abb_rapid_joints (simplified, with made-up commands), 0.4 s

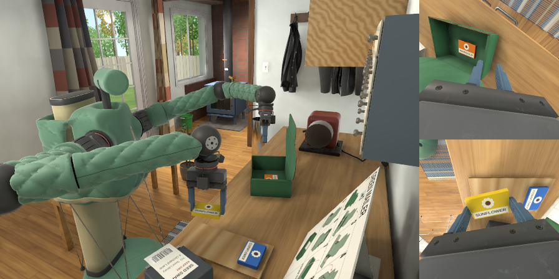R joints 130 68 -120 112 -80 97 -49, 657 -466 98, 2 -13 -99, 100 -1 2, 83. L joints 108 38 -95 96 -63 73 -119, 792 59 131, 3 -42 -91, -6 91 -42, 28. Torso joints 482. Base. Camera 852 -1141 570, -24 91 -34, 97 24 -4
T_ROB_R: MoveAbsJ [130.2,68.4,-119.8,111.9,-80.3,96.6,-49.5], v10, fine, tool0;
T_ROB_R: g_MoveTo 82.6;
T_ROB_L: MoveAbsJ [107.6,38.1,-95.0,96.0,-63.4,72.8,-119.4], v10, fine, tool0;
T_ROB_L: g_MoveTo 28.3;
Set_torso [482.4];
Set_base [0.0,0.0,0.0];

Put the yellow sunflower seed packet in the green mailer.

T_ROB_R: MoveAbsJ [125.5,57.7,-116.8,103.0,-76.8,89.9,-80.7], v300, fine, tool0;
T_ROB_R: g_MoveTo 71.8;
T_ROB_L: MoveAbsJ [107.6,38.0,-95.0,96.0,-63.4,72.8,-119.4], v10, fine, tool0;
Set_base [0.1,0.0,0.0];
